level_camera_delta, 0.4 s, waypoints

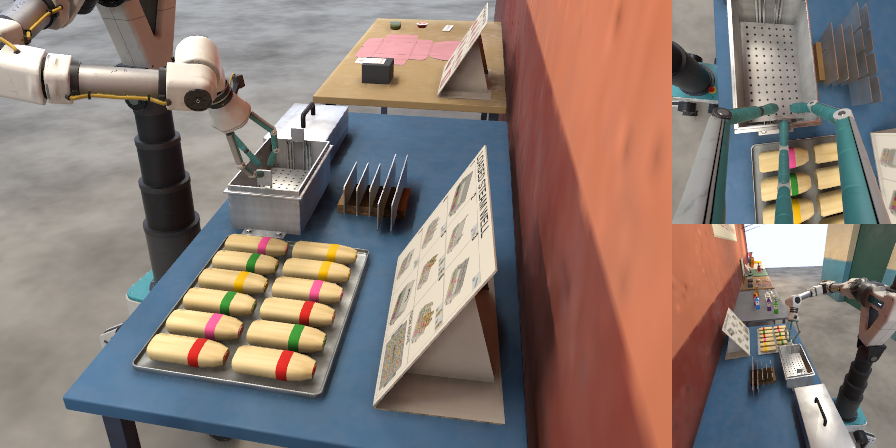R -167 532 1217, 29 86 41, 72 8 -69, 22, tips 0 -16 200, 15 9 200, -17 10 200. Base. Camera 689, -1 49 87, 100 1 0

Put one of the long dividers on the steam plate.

R552478516505543525498t500500499i500499500m503498499 B500500500
